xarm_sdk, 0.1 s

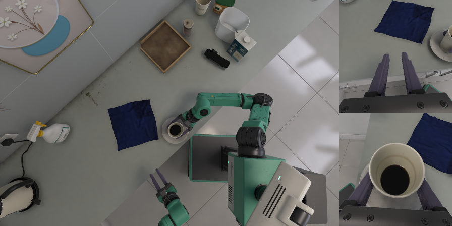R 380 -216 41, 60 51 -62, 65 -76 0, 67. L 465 -11 153, 50 -55 -67, -74 -67 0, 25. Camera 401 -214 1148, 0 -9 -100, -100 -3 0
right.set_servo_cartesian([379.5, -216.1, 41.2, 179.7, -51.7, 40.8])
right.set_gripper_position(712)
left.set_servo_cartesian([465.3, -11.4, 153.2, -179.7, -47.7, -48.0])
left.set_gripper_position(271)

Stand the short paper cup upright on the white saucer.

right.set_servo_cartesian([379.4, -215.6, 37.4, 179.7, -51.6, 40.7])
right.set_gripper_position(695)
left.set_servo_cartesian([465.3, -11.3, 153.1, -179.7, -47.7, -48.0])
